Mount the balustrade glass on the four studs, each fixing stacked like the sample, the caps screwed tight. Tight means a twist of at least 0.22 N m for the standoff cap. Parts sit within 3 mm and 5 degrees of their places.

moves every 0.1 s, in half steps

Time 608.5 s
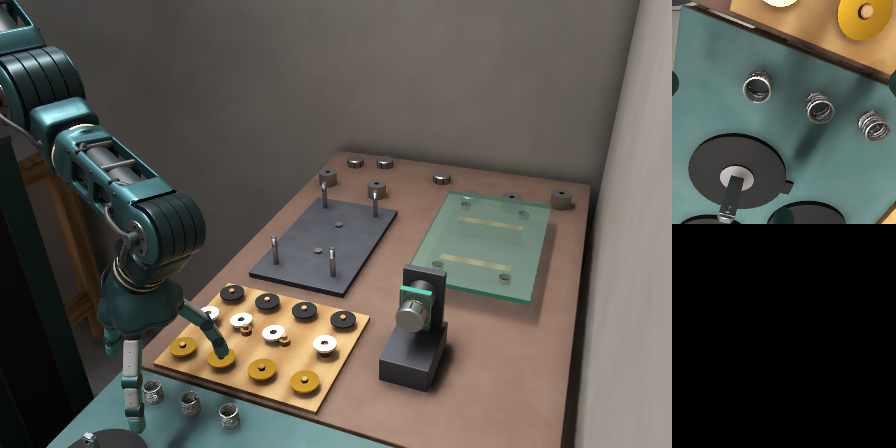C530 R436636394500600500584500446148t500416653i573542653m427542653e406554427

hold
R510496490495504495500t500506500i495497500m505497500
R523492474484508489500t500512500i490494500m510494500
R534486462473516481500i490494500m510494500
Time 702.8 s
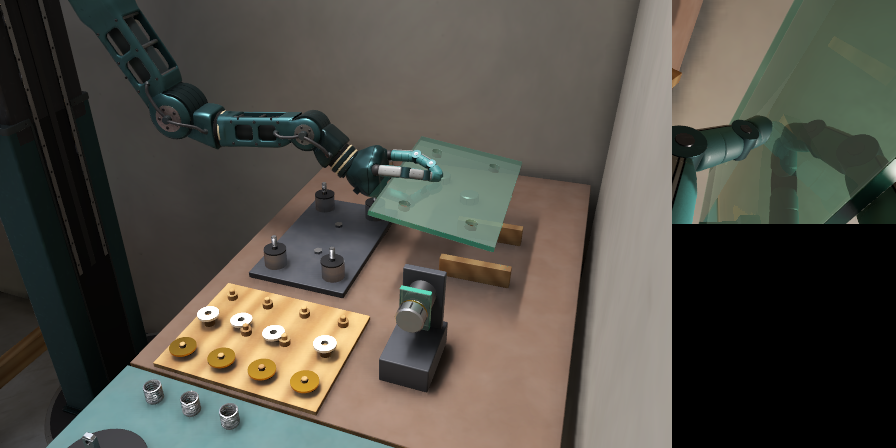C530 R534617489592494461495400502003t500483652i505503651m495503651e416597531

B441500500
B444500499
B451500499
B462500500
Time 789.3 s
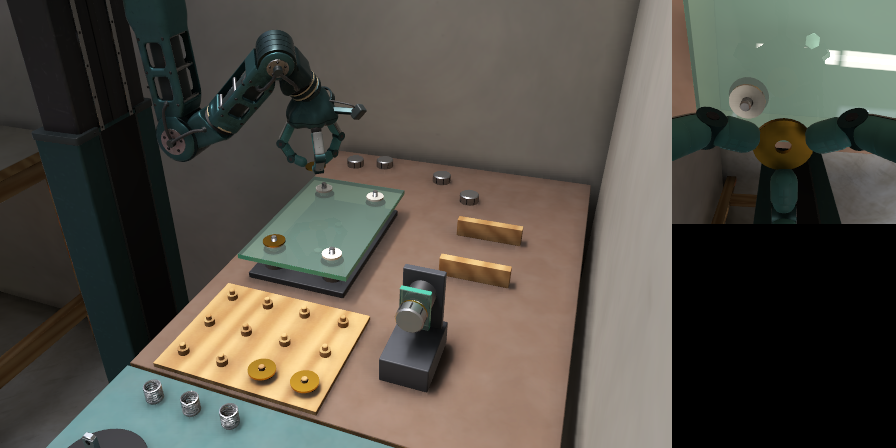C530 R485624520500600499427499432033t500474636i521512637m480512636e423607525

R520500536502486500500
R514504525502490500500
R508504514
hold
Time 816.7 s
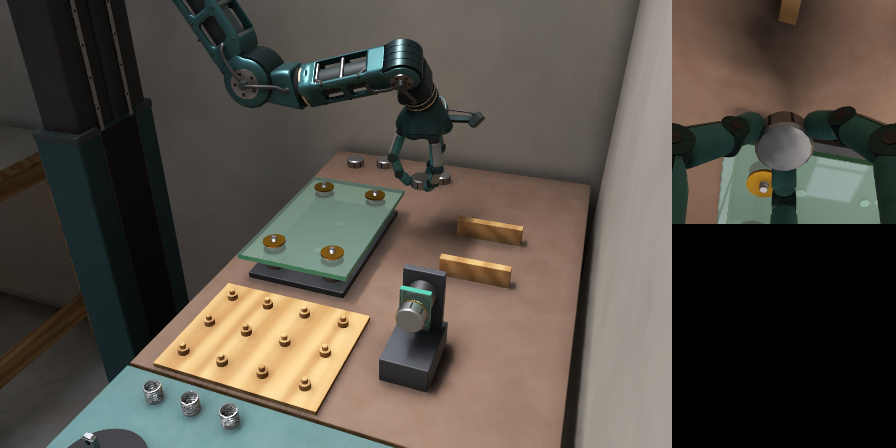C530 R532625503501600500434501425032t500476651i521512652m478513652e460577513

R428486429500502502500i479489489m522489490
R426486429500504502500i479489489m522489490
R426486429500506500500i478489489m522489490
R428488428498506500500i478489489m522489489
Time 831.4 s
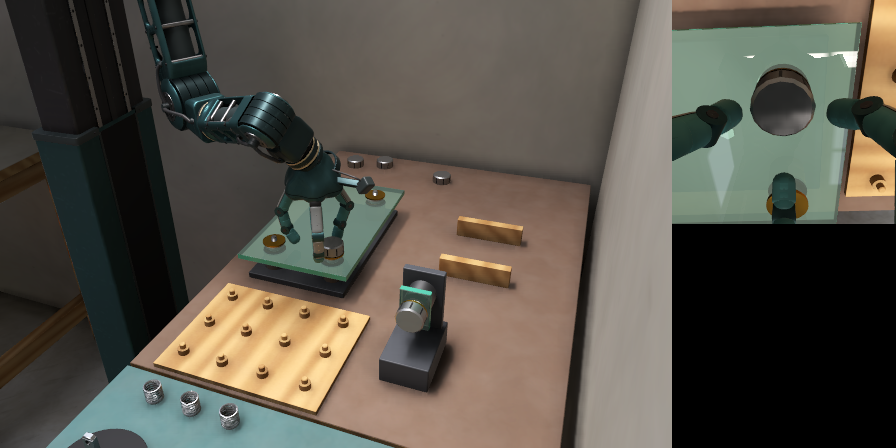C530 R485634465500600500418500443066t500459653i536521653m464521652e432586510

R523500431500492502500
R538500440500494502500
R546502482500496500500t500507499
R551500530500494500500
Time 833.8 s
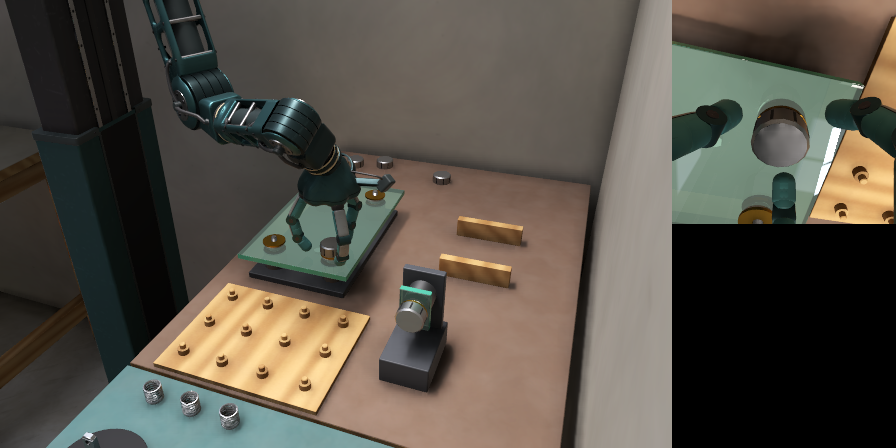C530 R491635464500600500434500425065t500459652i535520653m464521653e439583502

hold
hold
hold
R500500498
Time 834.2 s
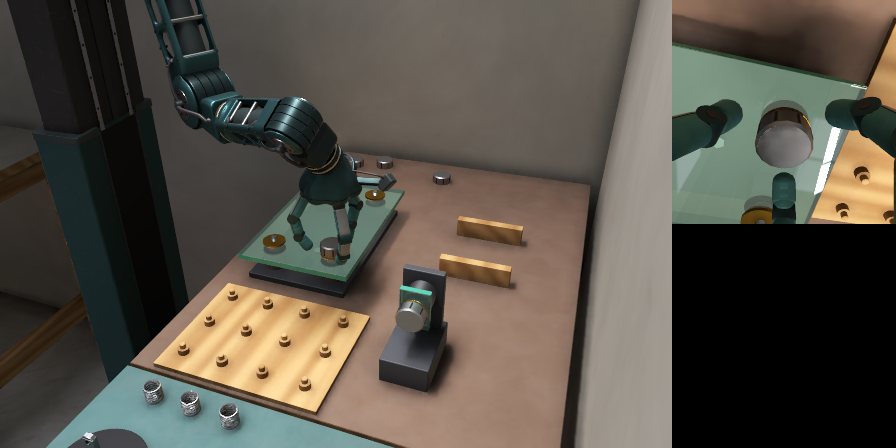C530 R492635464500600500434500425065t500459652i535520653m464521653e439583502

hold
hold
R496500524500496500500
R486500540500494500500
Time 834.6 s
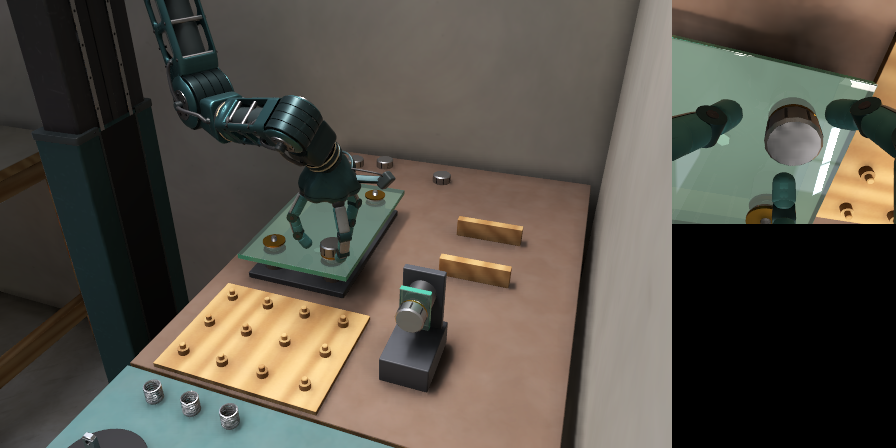C530 R491635467500600500436500423065t500459652i535520653m464521653e439583503

R465500524500494500500
R452500493500492500500
R477500461502492500500
R518500438500494500500
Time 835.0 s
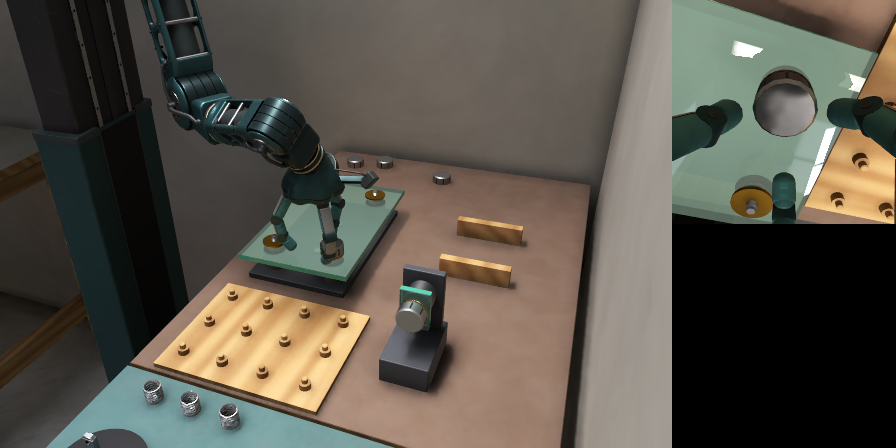C530 R486634463500600500440500420066t500459652i536521653m464521653e436584504

R542500439500494500500
R547500456498490500500
R526502505489474492500
R498502553485460485500t500504499
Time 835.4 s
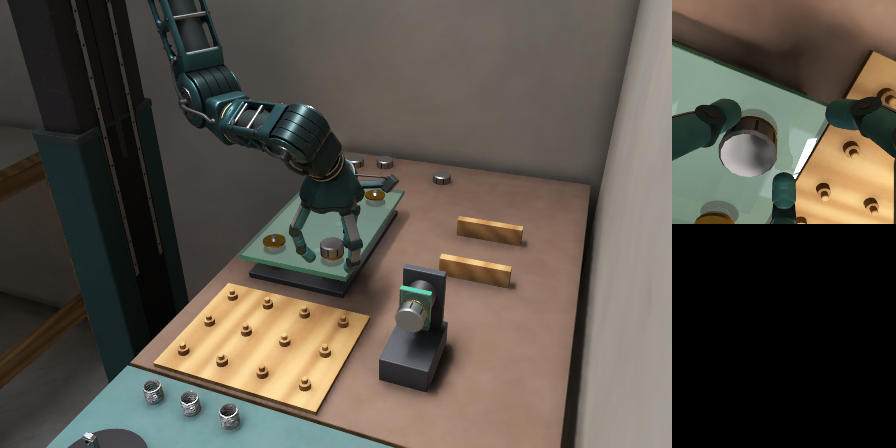C530 R493635460504600496453499412066t500459653i536521653m464521653e442580497

R488500551488470490500t500501500
R494498523
hold
R503502496502500500500
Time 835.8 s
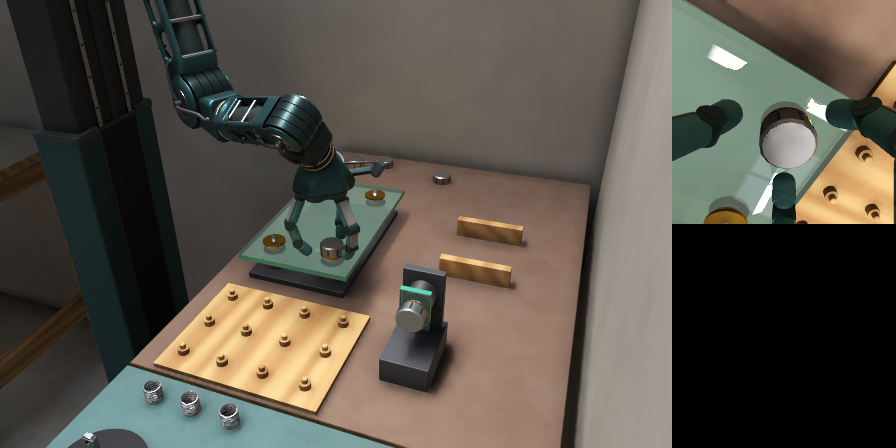C530 R492635465508599493461496408065t500459653i536520653m464521653e439583503

hold
Rt500503500i497498500m503499500
Rt500505500i495497500m504497500
Rt500505500
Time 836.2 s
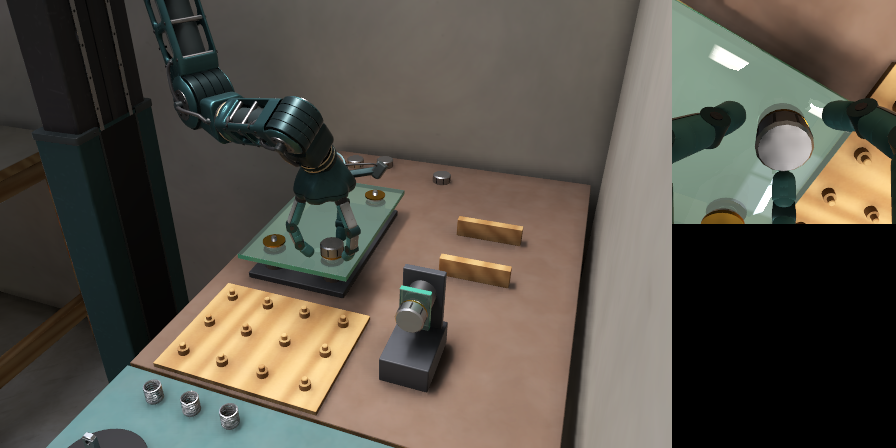C530 R492635464508599493461497408059t500463653i532519653m467519653e439583503

Rt500505500i495497500m504497500
Rt500505500i495497500m504497500
Rt500505500i495497500m504497500
Rt500505500i495497500m504497500
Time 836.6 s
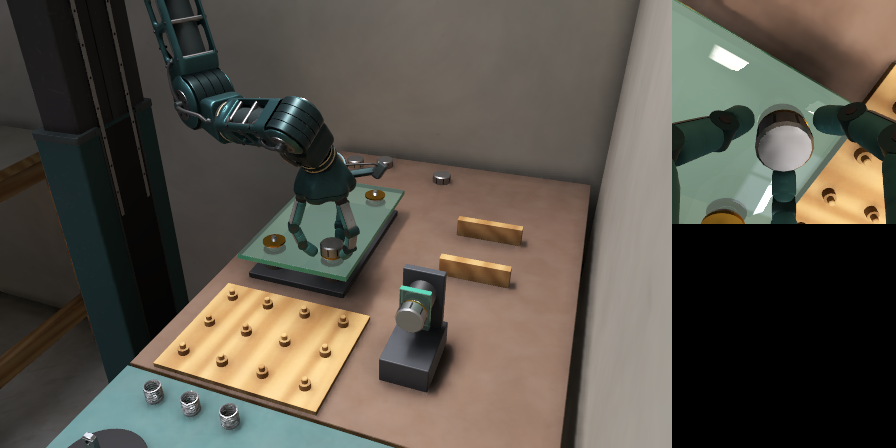C530 R492635464508599493461497408047t500469653i527516653m472516653e439583503

Rt500505500i495497500m504497500
Rt500505500i495497500m504497500
Rt500505500i495497500m504497500
Rt500505500i499500500m504497500
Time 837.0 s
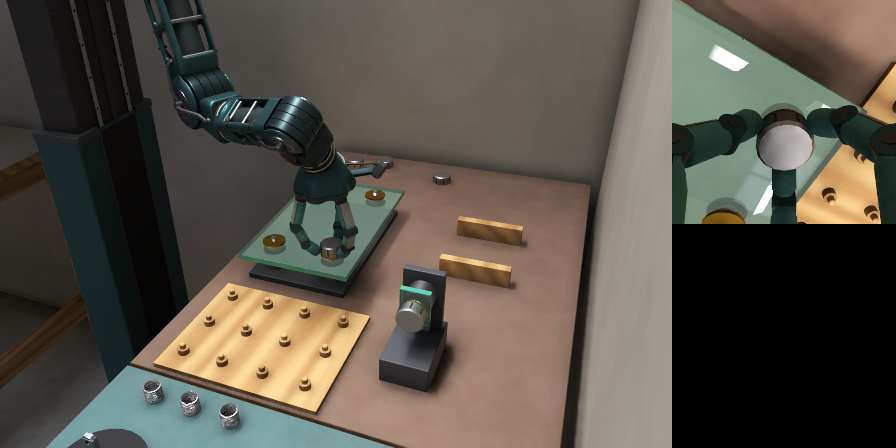C530 R492635464508599493461497408037t500474653i523513653m476514653e439583503

Rt500501500m504497500
Rt500506498i491495496m508495497
Rt500518491i476486487m521488488
R500502500500506500500t500524488i469482481m528484482
R502500500500538500500i471483483m527485484
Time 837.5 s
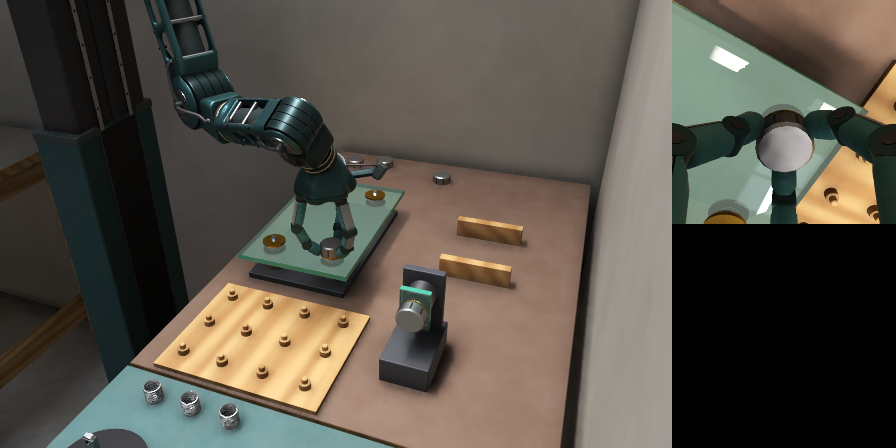C530 R492635464507600493456497410032t500476652i521512652m478512652e439583503

R502498500498572500500t500521490
R502498500498586500500
R502498500498586498500
R502498500498586498500t500524488i469482480m530483481
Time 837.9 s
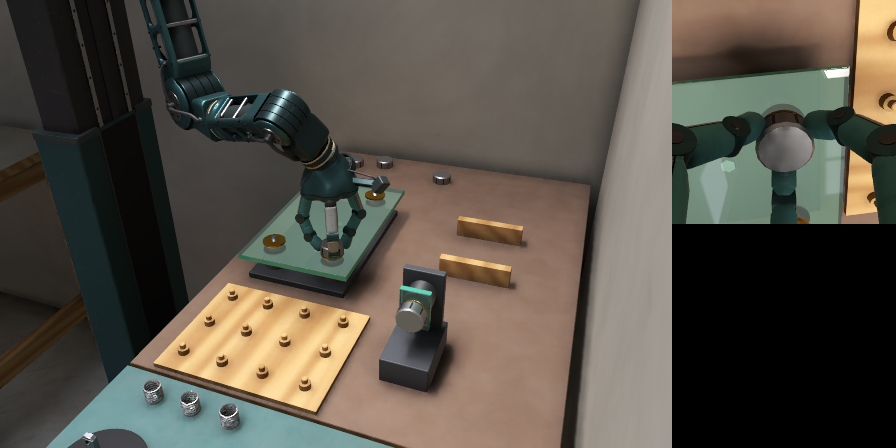C530 R492635464501600490411497454032t500477652i521512652m478512652e433586510

R502498500498590500500t500527486i466480476m533481478
R502498500498588500500t500530483i463479472m536479474
R502498500498586500500t500529483
R502498500498588500500
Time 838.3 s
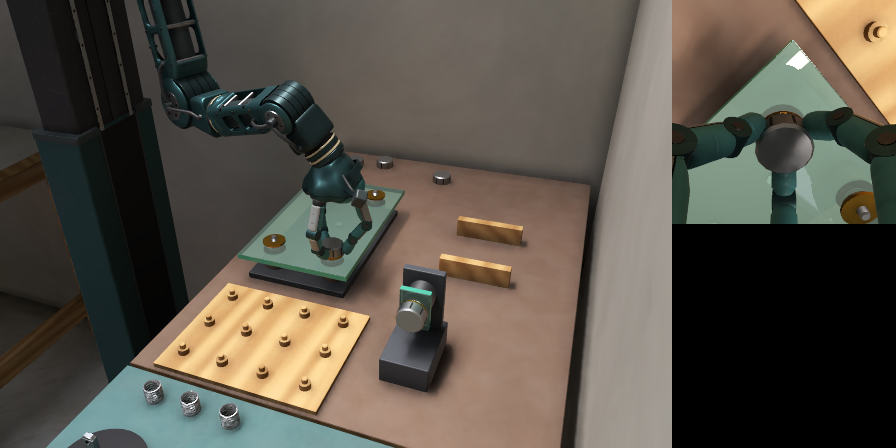C530 R492635464494599491402496517031t500478651i520512652m478513652e430588516

R502498500498586500500
R502496500498556500500
R502496502498522498500
hold
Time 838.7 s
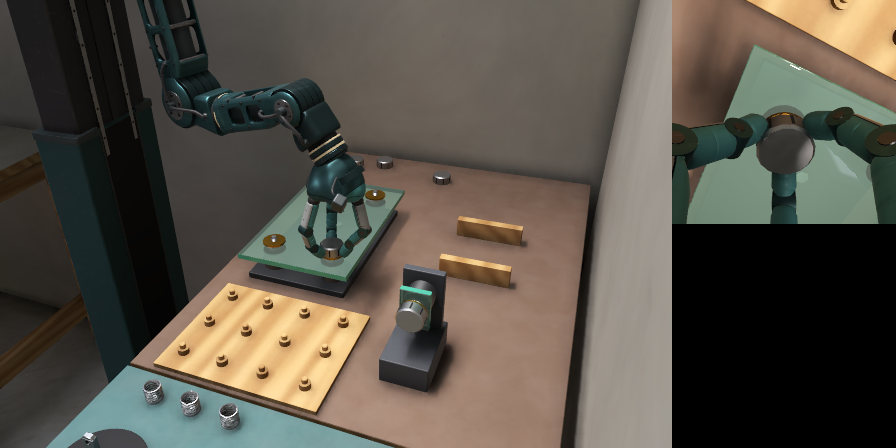C530 R492635464493600493411497546031t500479651i520512652m477513652e430588518

Rt500527485
Rt500521489i471484481m530483482
R502496502498508500500t500507497i489494495m511494496
Rt500499500i500500501m500500501
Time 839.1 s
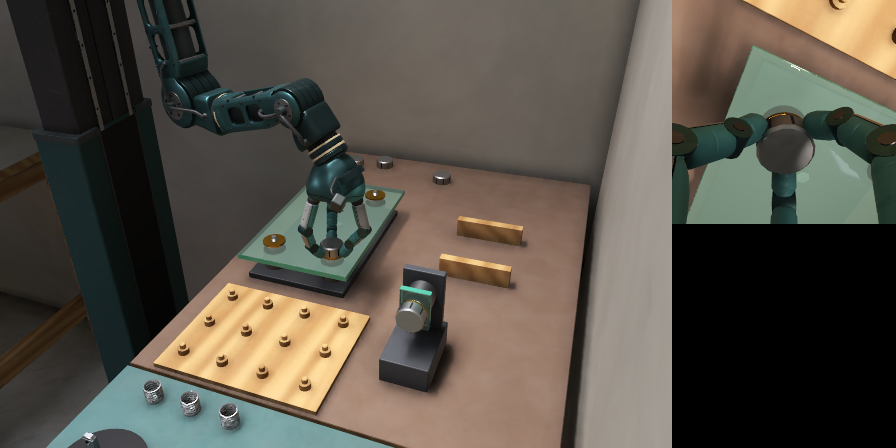C530 R492635464493599493412497548032t500478651i521512652m476514652e430588518

Rt500499500i501501500m499500500
R501498504500502502500t500498500i501501500m499500500
R500500502500502502500t500498500i501500499m499500499
R500498502500504500500t500494500i505503499m496502499
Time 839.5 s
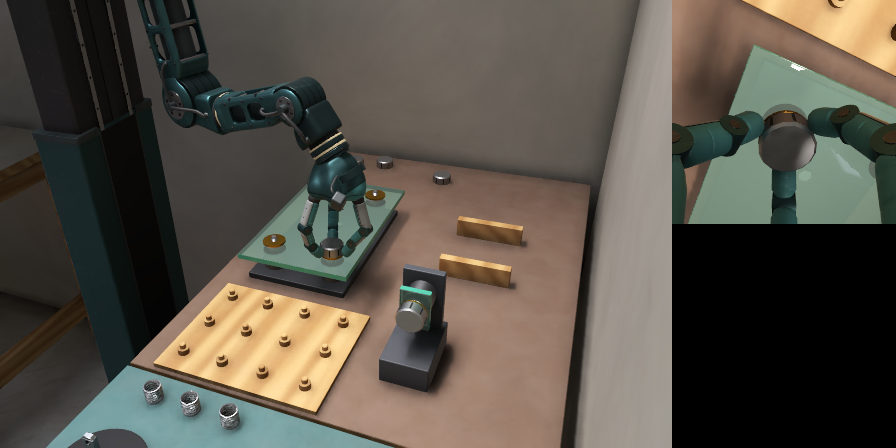C530 R492635464492599493413497549038t500475651i524514653m475515652e431588518

R500486502t500487501i510506499m490506500
R499470504i512507499m491505500
R509462516502494500500t500492501i507504500m495503501
R524462535502484500500i502501500m499501500
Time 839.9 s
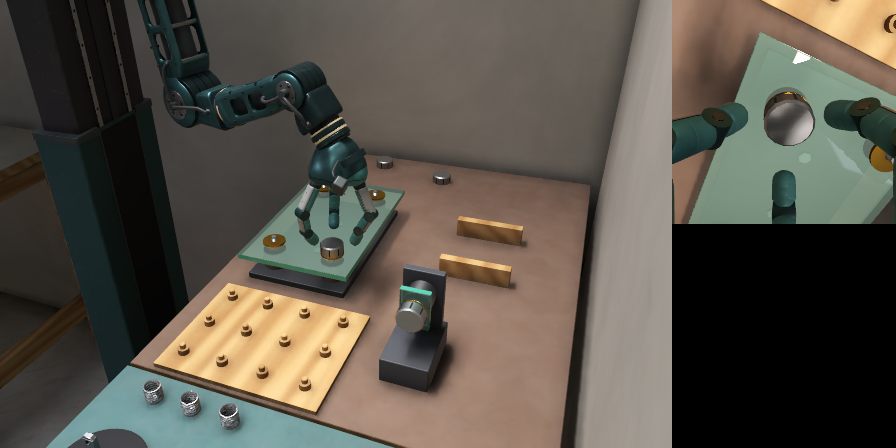C530 R494628467493600493412497547061t500463652i535520652m466519653e431588517

R540474558502476500500t500498500
R549486576502468500500
R555494586502464498500
R557498586502464498500
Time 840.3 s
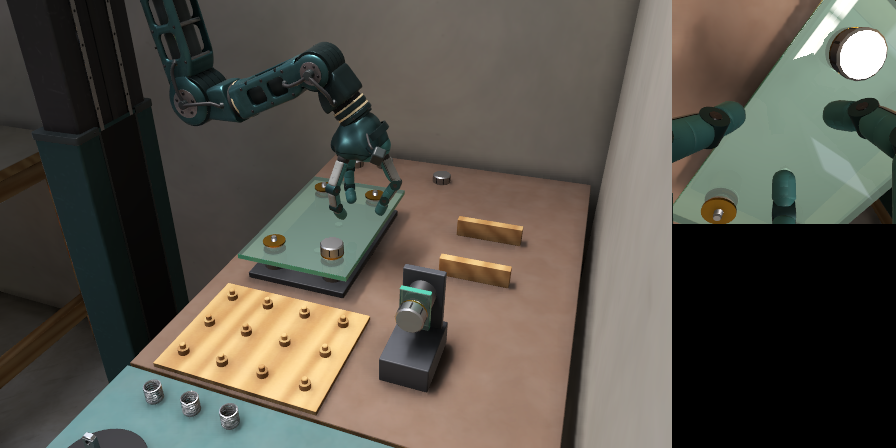C530 R505625484495600492403497524061t500461652i534519652m467519652e434587519

R555502586504466499500
R555504586504466499500
R555506586504466499500
R557508586505466497500
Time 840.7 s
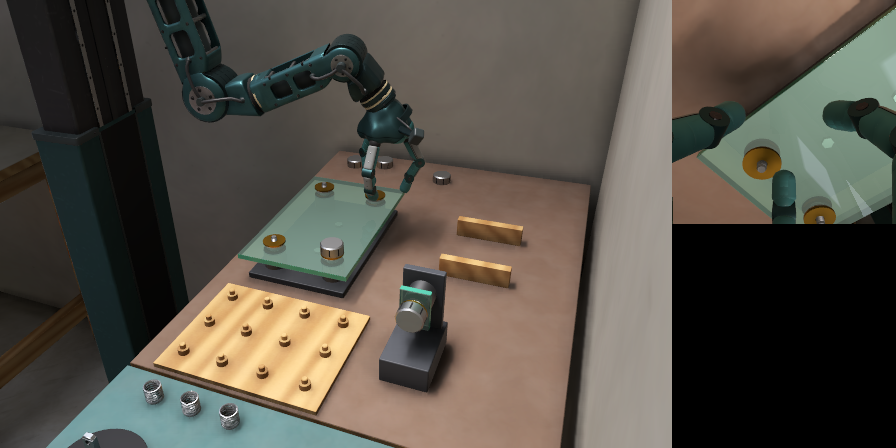C530 R518627503497600494400497498061t500461652i534519652m467519652e439586521

R557510586505466497500
R555510586504468499500
R555510586504470499500
R555512586504472499500
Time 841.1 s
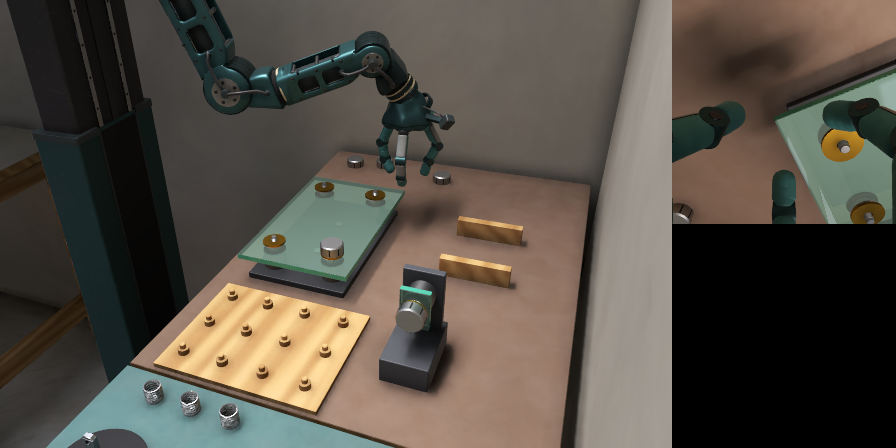C530 R530629522499600496404498474061t500461652i534519652m467519652e448584524

R558514584504472499500
R556516584504474499500
R556518584504476499500
R554518581502478498500
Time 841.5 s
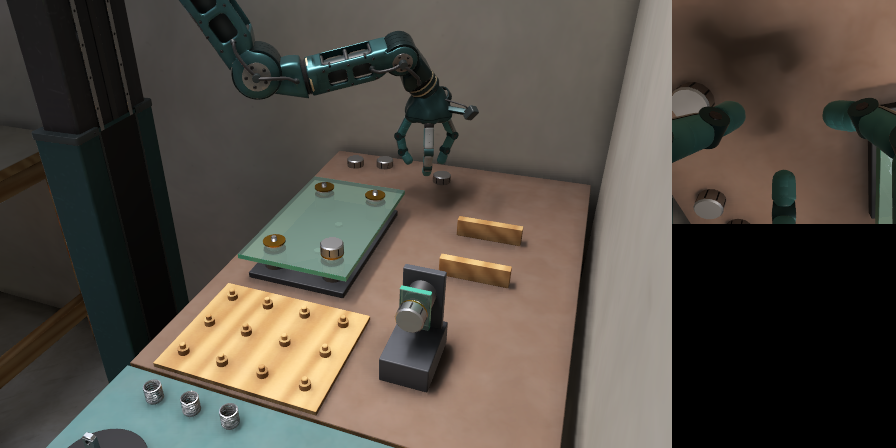C530 R543633541500600498411499455061t500461652i534519652m467519652e460579529

R549520576502480498500
R544522567504482499500
R537522554504486499500
R529522542502490500500
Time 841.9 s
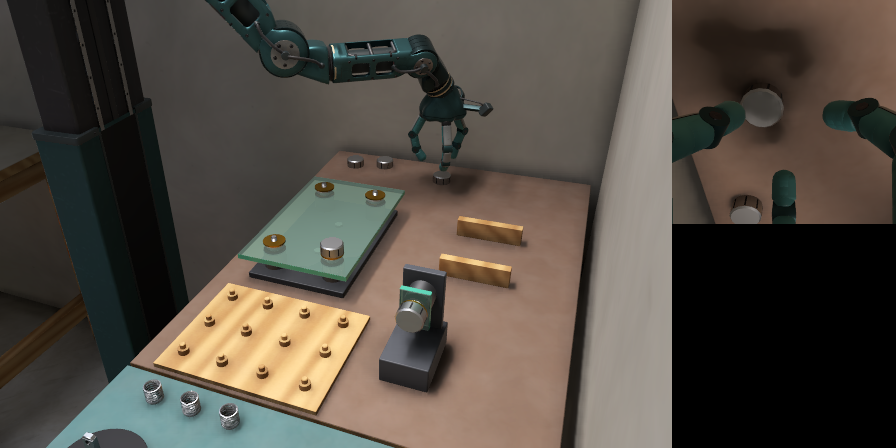C530 R552638555500600499417499444061t500461652i534519652m467519652e472571534

R519522528502494500500
R511518516502496498500
R503512507500498498500
hold
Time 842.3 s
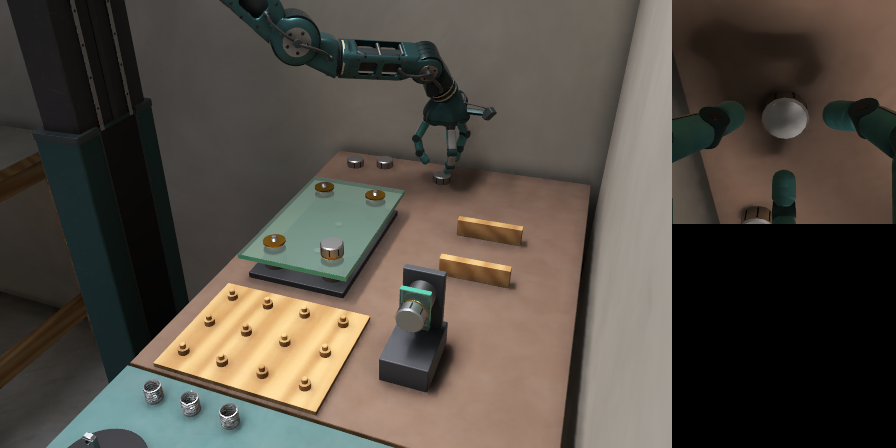C530 R554641558500600500418500442061t500461652i534519652m467519652e477566537

hold
hold
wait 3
R498500498
hold
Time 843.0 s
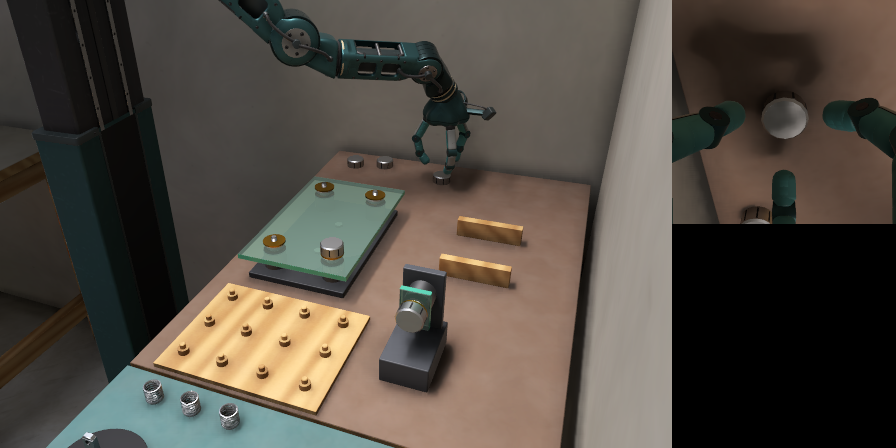C530 R554641558500600500418500442061t500461652i534519652m467519652e476566536

hold
hold
R502518502t500505500i496498500m504498500
R504536503
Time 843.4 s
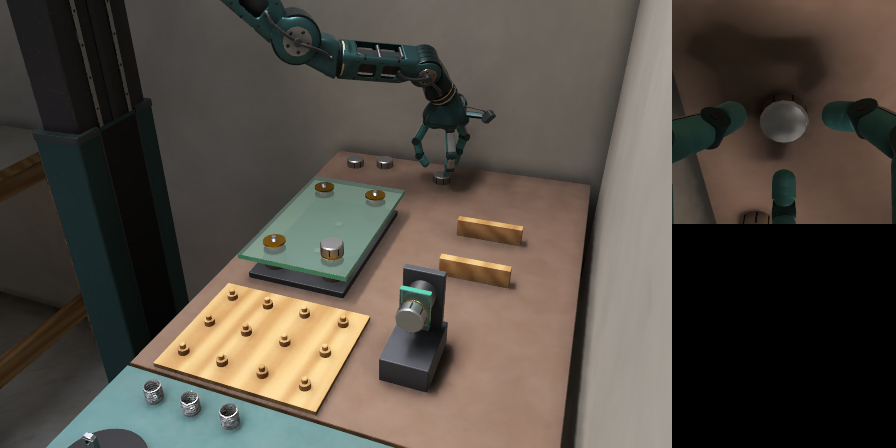C530 R554644558500600500418500442057t500463652i532519652m468518652e477566537

R504538501t500505500i496498500m504498500
R502530500t500505500i496498500m504498500
R500518500t500505500i496498500m504498500
R498508500t500505500i496498500m504498500
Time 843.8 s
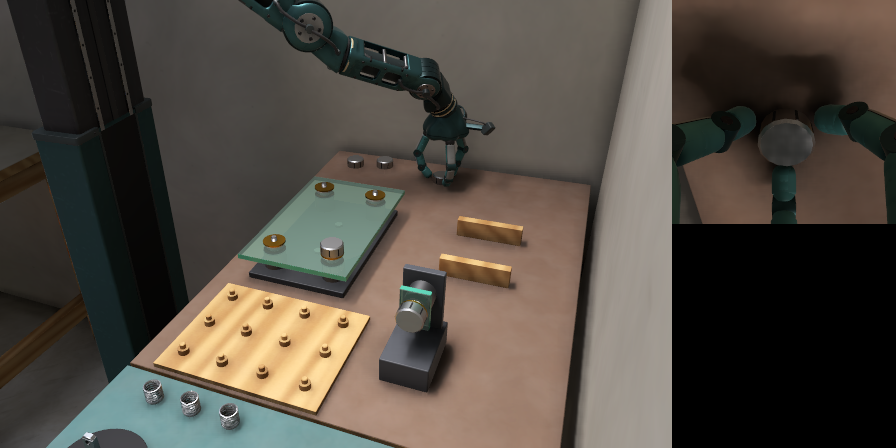C530 R554650558500600500418500442046t500470652i528516652m473516652e482560538

Rt500505500i496498500m504498500
R500502500t500505500i496498500m504498500
Rt500505500i496498500m504498500
Rt500502500i496498500m504498500
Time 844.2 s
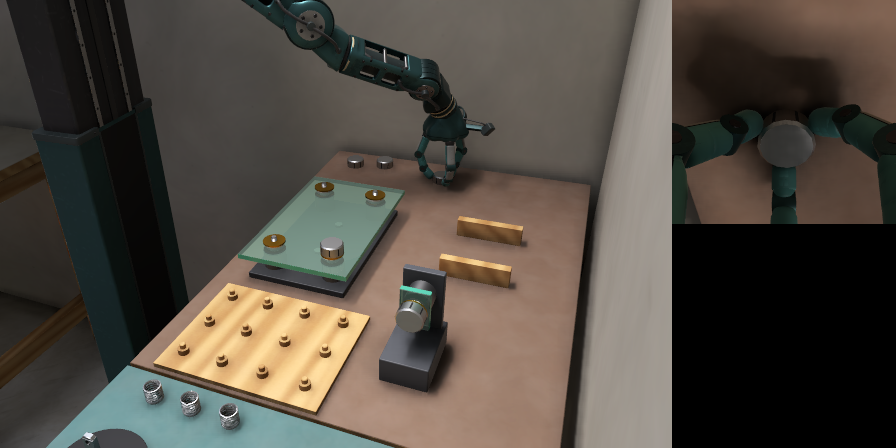C530 R554650558500600500418500442037t500475653i524514653m476514653e483559538

Rt500502499i496498499m504498499
Rt500508497i489494495m512493495
Rt500514494i482490491m519489491
Rt500516493i480488490m520488489
R500498500
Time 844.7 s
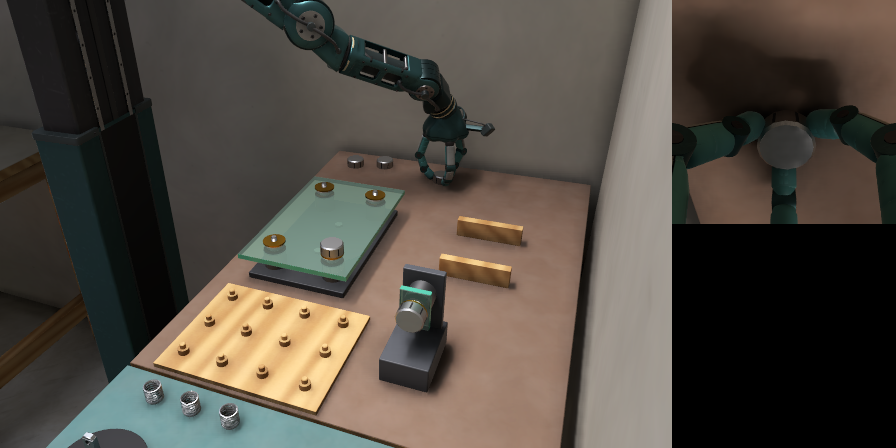C530 R554650558500600500418500442033t500477652i523513652m478513652e483559538

R500490500
R500480500m518490491
R500476500
R498480500
